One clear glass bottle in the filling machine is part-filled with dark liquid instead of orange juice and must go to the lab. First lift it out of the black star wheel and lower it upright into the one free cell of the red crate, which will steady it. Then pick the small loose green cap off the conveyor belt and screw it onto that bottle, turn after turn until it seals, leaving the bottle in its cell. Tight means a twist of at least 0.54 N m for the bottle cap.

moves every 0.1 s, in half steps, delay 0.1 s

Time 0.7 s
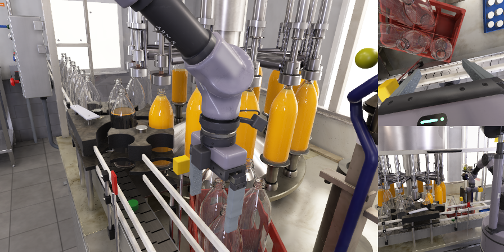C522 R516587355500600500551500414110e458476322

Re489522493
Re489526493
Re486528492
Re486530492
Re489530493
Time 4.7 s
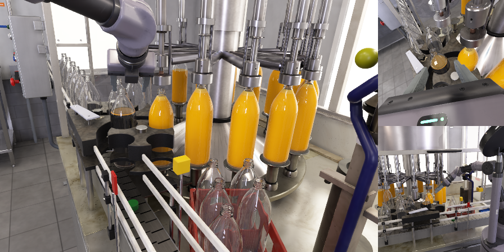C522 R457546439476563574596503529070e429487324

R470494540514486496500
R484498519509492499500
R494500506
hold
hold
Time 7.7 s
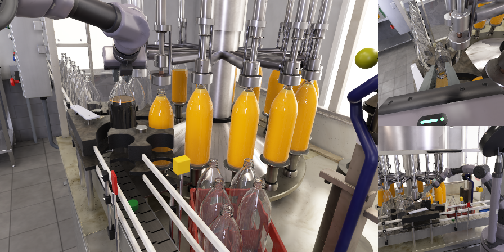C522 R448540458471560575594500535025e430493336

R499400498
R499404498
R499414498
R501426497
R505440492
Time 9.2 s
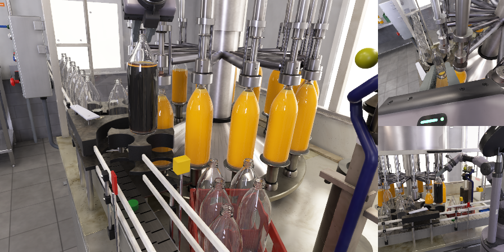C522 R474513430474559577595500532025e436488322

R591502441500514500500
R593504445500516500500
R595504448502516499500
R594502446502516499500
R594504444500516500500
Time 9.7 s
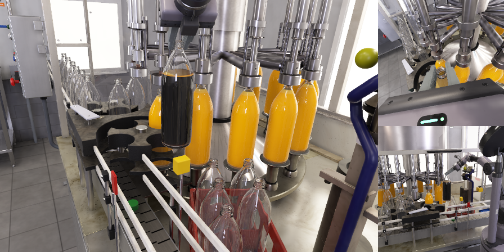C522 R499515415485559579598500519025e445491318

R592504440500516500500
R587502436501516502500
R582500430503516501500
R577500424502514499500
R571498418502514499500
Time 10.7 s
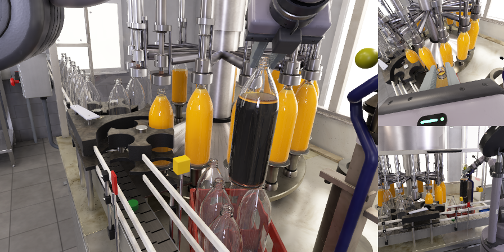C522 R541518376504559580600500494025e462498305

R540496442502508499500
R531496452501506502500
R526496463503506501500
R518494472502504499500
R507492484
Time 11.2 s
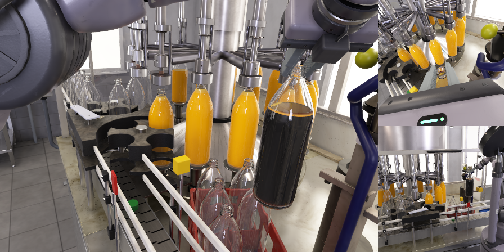C522 R549518364509559580599500489025e468503300

R499494494
hold
hold
hold
hold
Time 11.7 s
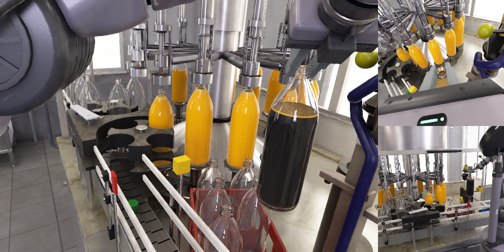C522 R550518363509559580599500489024e468503300

hold
R495492496
hold
R496492498
hold
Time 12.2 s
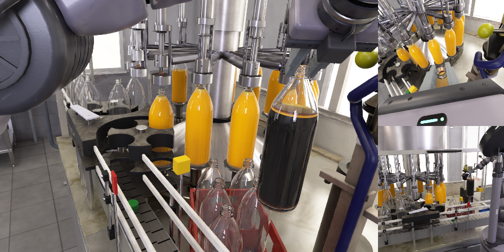C522 R549518364509559580599500489024e468503300

hold
R495512496
R495530496
R495544496
R497554495
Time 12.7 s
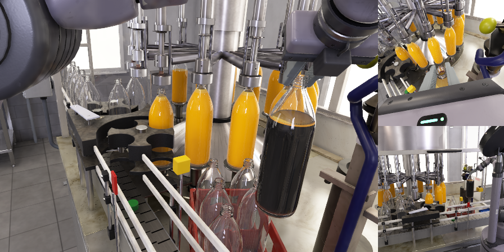C522 R549525364510558581599500489025e465500300

R495566496
R495576496
R495578496
R498578497
R498580497
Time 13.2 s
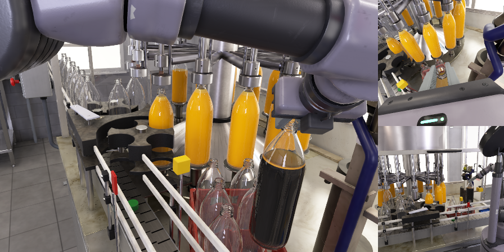C522 R549547363510558581599499489025e464499299

R495580496
R495580496
R498578497
R498578497
R498576497
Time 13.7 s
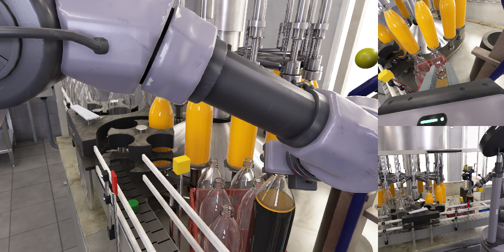C522 R549571364509559581599500489025e468503300

R495568496
R495558496
R498546497
R498536497
R498524497
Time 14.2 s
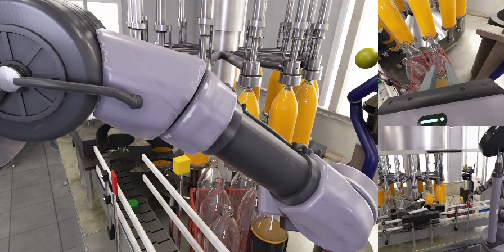C522 R549588363509559580599500489025e473509301

R498512497
R498502497
hold
hold
R499494498500500500500
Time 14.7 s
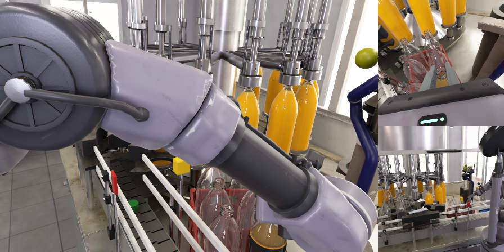C522 R549590363509558581599500489024e474510301

hold
hold
hold
hold
hold
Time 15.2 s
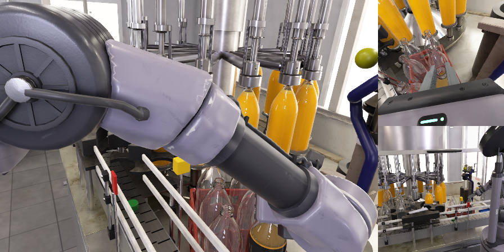C522 R549590363509558581599500489024e474510301

hold
hold
R498494497502500499528
R499498498500500500500
hold
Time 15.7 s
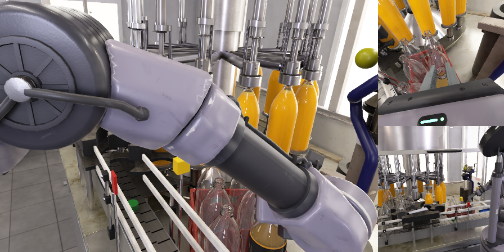C522 R549590363509558581599500489024e474510301

hold
R499498498
hold
hold
hold
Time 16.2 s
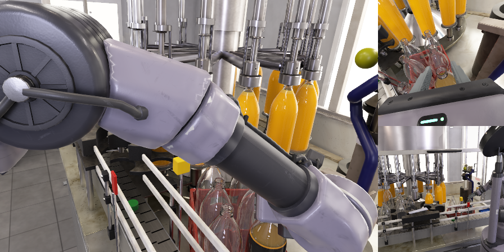C522 R549590363509558581599500489052e474510301

hold
R499490494
R496472486
R481460481495504503500
R458456481488512507500
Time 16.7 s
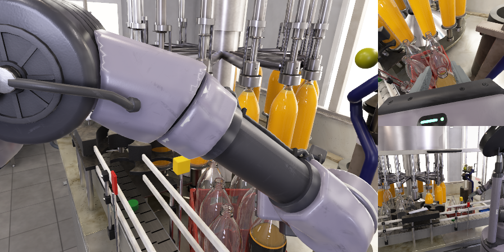C522 R547585361510560580599500487052e471506299

R430466489480520510500
R410486499472526512500
R400500506469528515500
R395502506470530516500
R394502504468530517500
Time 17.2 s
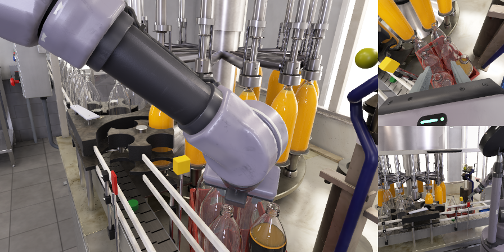C522 R524581360520577560592505462052e444487302

R394502504468528517500
R395502506468528517500
R395502509468530517500
R398502518470528516500
R403502534471528518500
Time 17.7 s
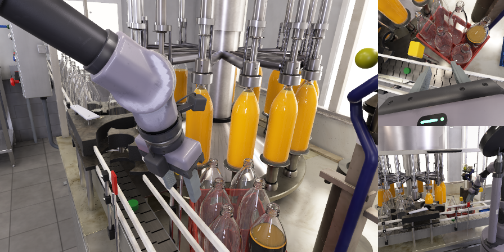C522 R496581362521593530577503437052e423480303

R413502549475528520500
R422502565479524520500
R430502577484522519500
R437502584486520518500
R443510587487520517500
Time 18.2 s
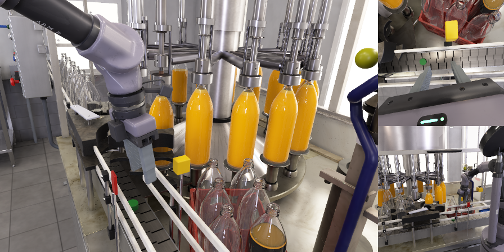C522 R475581380510599508560500420052e424483315

R445524586488520519500
R457550567492514514500
R473580540496508509500
R486592518
R494590506
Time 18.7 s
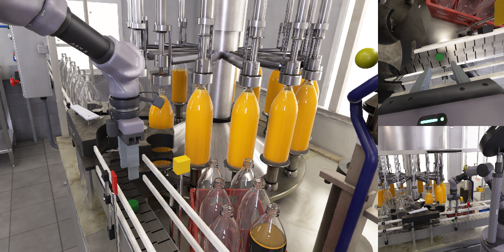C522 R466596394500600499551499414052e431492333

R498576501
R500556500
R500532500
R500514500
hold
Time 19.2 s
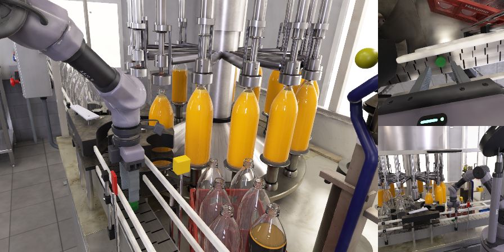C522 R466609394500600500551500414052e433495338

R500500500
hold
hold
hold
R503500501
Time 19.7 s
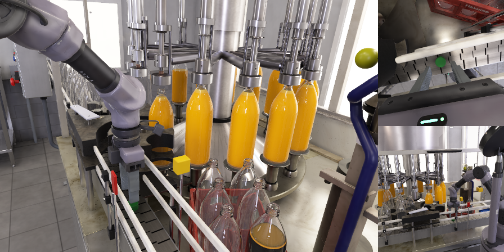C522 R466609394500600500551500414052e433495338

hold
hold
R500502500
R500516500
R500530500
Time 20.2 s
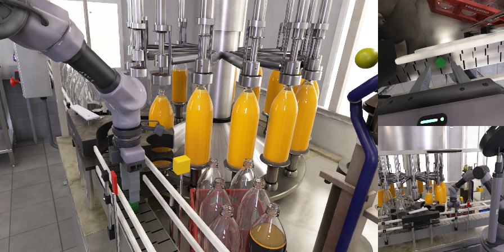C522 R466611394500600500551500414052e434496338

R500536500
R498538501
R500530500
R500522500
R500512500
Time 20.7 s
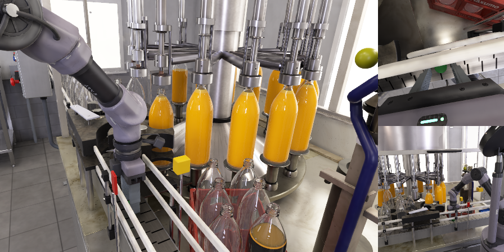C522 R466619394500600500551500414052e436499342

hold
hold
hold
R500500500500500500460
R500500500500500500460
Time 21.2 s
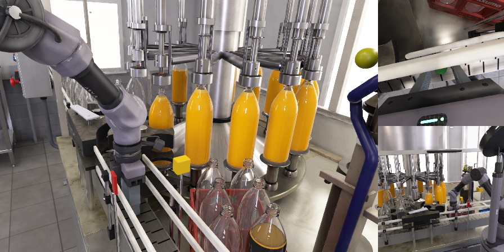C522 R466620394500600500551500414052e436499342

R500500500500500500460
hold
R500500500500500500464
hold
R500488500
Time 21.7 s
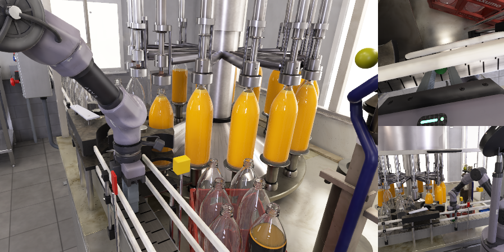C522 R466620394500600500551500414031e436499342

R500466500
R499440498
R499420498
R500406500
R501398502
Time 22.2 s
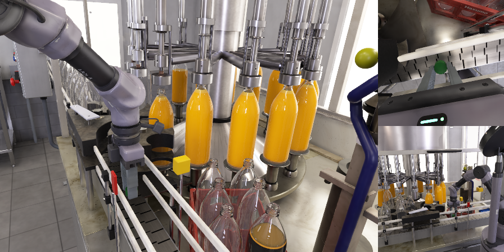C522 R466602394501600501551500414031e432493335

R504398495498498501500
R510402486498490501500
R526426465498476501500
R544464438498458501500
R559490421497444499500
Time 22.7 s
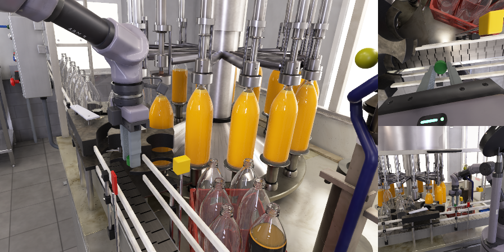C522 R472581387500600501566501425031e429487324

R563498416497440499500
R568500420497438499500
R578500428497436499500
R586502442498436497500
R596504457498436497500
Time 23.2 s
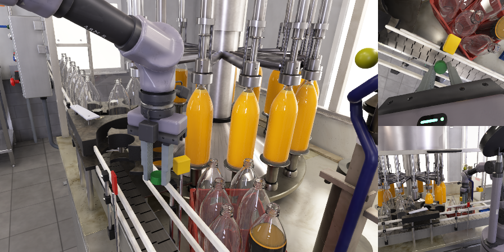C522 R491581367499600501597501474031e435486317

R601504470499438498500
R604504482499438498500
R606504488501438497500
R606502488500440496500
R609504489500440496500
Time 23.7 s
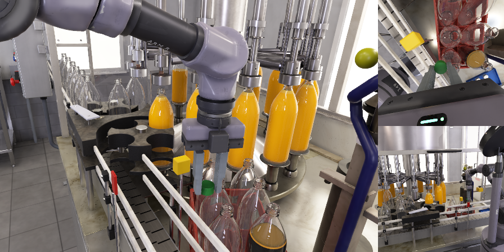C522 R519581362499600500595501532031e453497321

R609504489501440497500
R602504490501442497500
R595504490501446497500
R580504493501456497500
R561504495501468497500
